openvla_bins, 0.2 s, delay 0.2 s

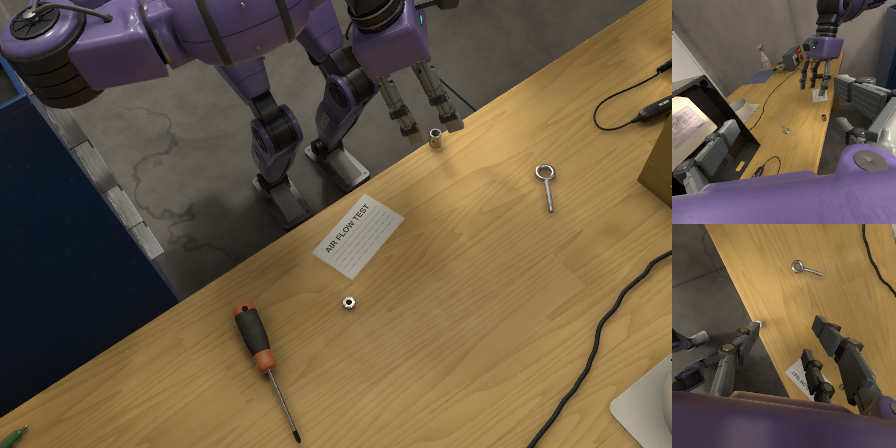R 130 -163 898, 47 52 71, -3 81 -58, 70. L 329 -430 873, -40 88 -25, -87 -28 40, 128. Camera 841, -10 -51 -85

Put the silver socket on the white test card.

135 121 132 125 127 136 140 128 128 128 128 128 128 255
